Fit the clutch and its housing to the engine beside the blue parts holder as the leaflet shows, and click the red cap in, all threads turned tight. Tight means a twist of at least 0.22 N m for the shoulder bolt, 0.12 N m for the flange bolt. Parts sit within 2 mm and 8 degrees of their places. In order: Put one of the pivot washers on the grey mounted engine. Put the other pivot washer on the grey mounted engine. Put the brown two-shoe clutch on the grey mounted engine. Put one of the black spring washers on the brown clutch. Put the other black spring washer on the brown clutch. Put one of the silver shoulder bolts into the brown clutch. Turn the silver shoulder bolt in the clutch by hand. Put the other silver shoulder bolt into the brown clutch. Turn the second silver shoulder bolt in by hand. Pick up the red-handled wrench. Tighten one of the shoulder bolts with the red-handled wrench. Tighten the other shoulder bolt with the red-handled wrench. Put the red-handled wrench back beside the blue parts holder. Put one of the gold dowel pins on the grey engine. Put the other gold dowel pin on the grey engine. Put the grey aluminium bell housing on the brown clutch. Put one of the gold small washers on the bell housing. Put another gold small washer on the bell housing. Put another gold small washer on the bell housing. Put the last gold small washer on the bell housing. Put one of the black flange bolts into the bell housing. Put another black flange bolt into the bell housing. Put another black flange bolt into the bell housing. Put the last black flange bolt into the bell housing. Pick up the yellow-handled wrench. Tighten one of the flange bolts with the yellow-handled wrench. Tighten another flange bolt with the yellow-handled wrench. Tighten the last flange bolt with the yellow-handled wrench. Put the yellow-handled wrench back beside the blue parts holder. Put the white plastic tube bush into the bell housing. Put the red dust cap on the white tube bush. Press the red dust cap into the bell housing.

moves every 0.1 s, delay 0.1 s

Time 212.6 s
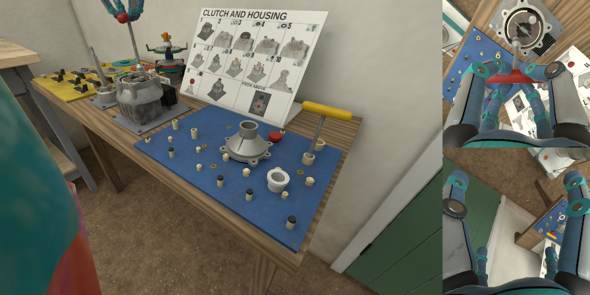C537 R600452233500600499432500573126t500427623i572500623m500572623r428500623e606425166 L450512375500600500428500570018t500516622i516500622m500484623r485500623e397447325 E547537

Lt501482490i476501485m504527483r523501486
Lt501482490i476501485m504527483r523501486
Lt501482490i476501485m504527483r523501486
Lt501482490i476501485m504527483r523501486
Lt501482489i476501485m504527482r523501486
Lt501482489i476501485m504527482r523501486
Lt501482490i476501485m504527483r523501486
L499500500t501482490i476501485m504527483r523501486
L499501500t501482490i476501485m504527483r523501486
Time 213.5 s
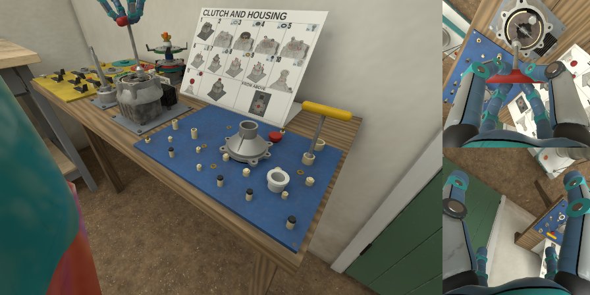C537 R600452233500600499432500573126t500427623i572500623m500572623r428500623e606425166 L449513375500600500430500571018t500516622i516500622m500484623r485500623e397447325 E547537

L499503500t501482490i476501485m504527483r523501486
L500504500t501482489i476501485m504527482r523501486
L500503499t501482489i476501485m504527482r523501486
Lt501482489i476501485m504527482r523501486
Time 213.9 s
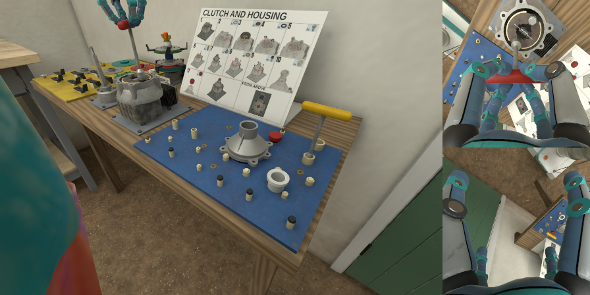C537 R600452233500600499432500573126t500427623i572500623m500572623r428500623e606425166 L449515375500600500430500571018t500516622i516500622m500484623r485500623e397447325 E547537

Lt501482490i476501486m504527483r523501486
L499500500t501482490i476501486m504527483r523501486
Lt501482490i476501486m504527483r523501486
L500500500500507500500t501482490i476501486m504527483r523501486
L500499500500519500500t501482490i476501486m504527483r523501486
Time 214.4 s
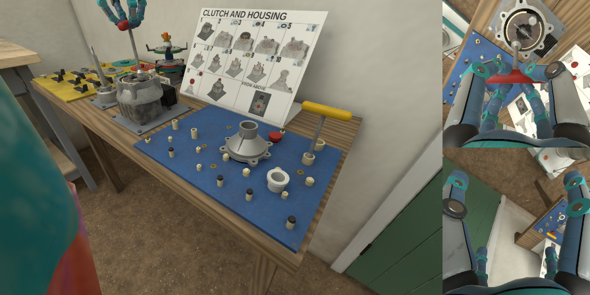C537 R600452233500600499432500573126t500427623i572500623m500572623r428500623e606425166 L449515375500600500431500572018t500516622i516500622m500484623r485500622e397447325 E547537

L499499500500534500500t501482490i476501486m504527483r523501486
L499499500499547501500t501482490i476501486m504527483r523501486
L499499499499555501500t501482489i476501485m504527482r523501486
L500499500500558500500t501482489i476501485m504527482r523501486
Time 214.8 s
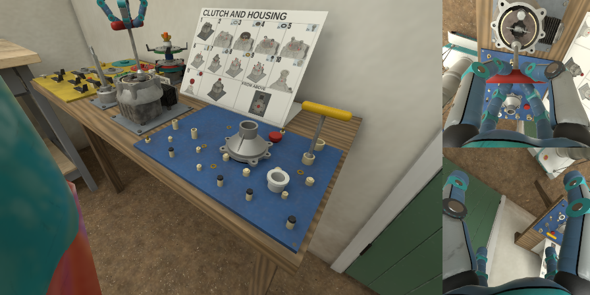C537 R600452233500600499432500573126t500427623i572500623m500572623r428500623e606425166 L449515375500600499479501598018t500516622i516500622m500484623r485500622e398448325 E547537

L499499500500559500500t501482489i476501485m504527482r523501486
L499499500499559501500t501482490i476501486m504527483r523501486
L499499500499559501500t501482490i476501486m504527483r523501486
L500499500500559500500t501482490i476501486m504527483r523501486
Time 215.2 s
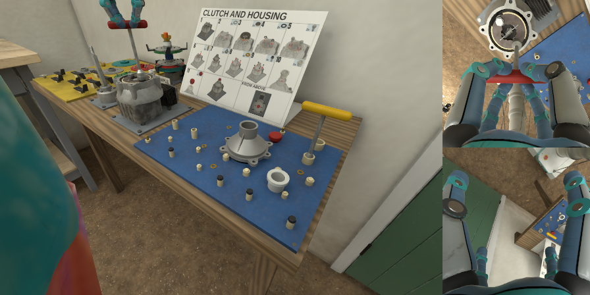C537 R600452233500600499432500573126t500427623i572500623m500572623r428500623e606425166 L449515375500600499561501579018t500516622i516500622m500484623r485500622e398448325 E547537

L500499499500559500500t501482490i476501486m504527483r523501486
L500499499499559501500t501482489i476501485m504527482r523501486
L500499500499559501500t501482489i476501485m504527482r523501486
L500499500499559500500t501482489i476501485m504527482r523501486
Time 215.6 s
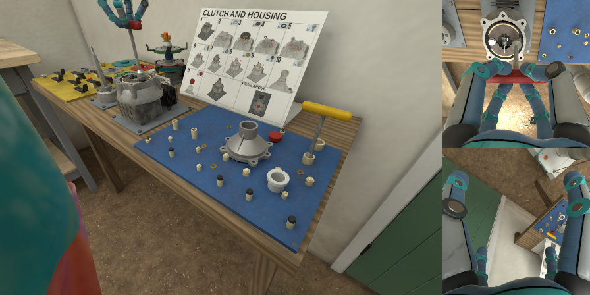C537 R600452233500600499432500573126t500427623i572500623m500572623r428500623e606425166 L449515375499600499600501504018t500516622i516500622m500484623r485500622e398448326 E547537

L499499499500559500500t501482490i476501486m504527483r523501486
L499499499500559500500t501482490i476501486m504527483r523501486
L499499500499559501500t501482490i476501486m504527483r523501486
L500499500499559501500t501482490i476501486m504527483r523501486
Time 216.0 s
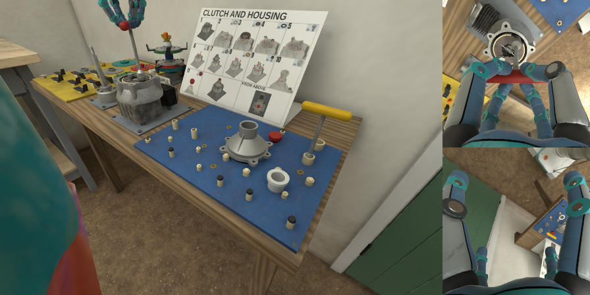C537 R600452233500600499432500573126t500427623i572500623m500572623r428500623e606425166 L449515375500600500568500426018t500516622i516500622m500484623r485500623e398447325 E547537

L500499500499558501500t501482489i476501485m504527482r523501485
L499499499500558501500t501482490i476501486m504527483r523501486
L499499499500552500500t501482490i476501486m504527483r523501486
L499499499499541500500t501482490i476501486m504527483r523501486
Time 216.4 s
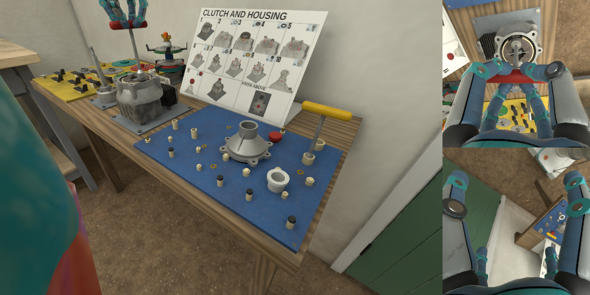C537 R600452233500600499432500573126t500427623i572500623m500572623r428500623e606425166 L449515375500600501489501401018t500516622i516500622m500484623r485500623e398448325 E547537

L499499500499525501500t501482490m504527483r523501486
L500499500500507500500t501482489i476501485m504527482r523501486
L500497500500497500500t501482489i476501485m504527482
L499494499500496500500t501482490i476501486m504527483r523501486
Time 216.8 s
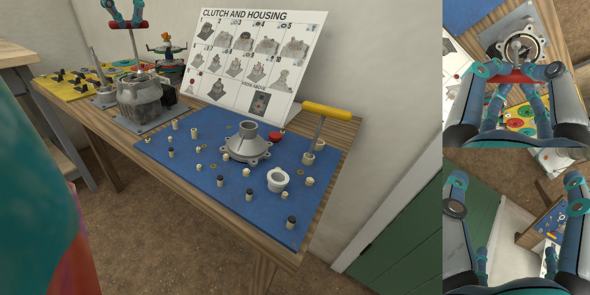C537 R600452233500600499432500573126t500427623i572500623m500572623r428500623e606425166 L449515375500600500462500408018t500516622i516500622m500484623r485500623e398447325 E547537

L500492500501490500500t501482490i476501486m504527483r523501486
L500493500501476500500t501482490m504527483r523501486
L500496499500462500500t501482489i476501485m504527482
L499498499500452499500t501482489i476501485m504527482
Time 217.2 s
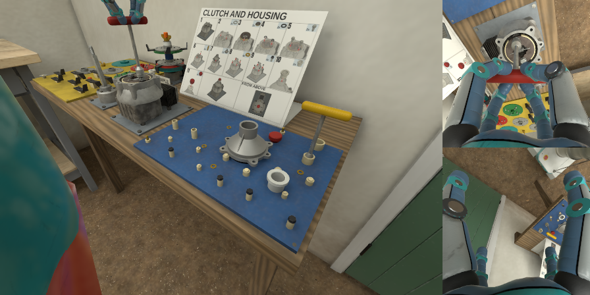C537 R600452233500600499432500573126t500427623i572500623m500572623r428500623e606425166 L449513375500600500486500401018t500516622i516500622m500484623r485500623e398447325 E547537

L499498499501447499500t501482489i476501485m504527482
L500498499501445500500t501482490m504527483r523501486
L500499499501444500500t501482490m504527483r523501486
L500499500501444499500t501482490m504527483r523501486
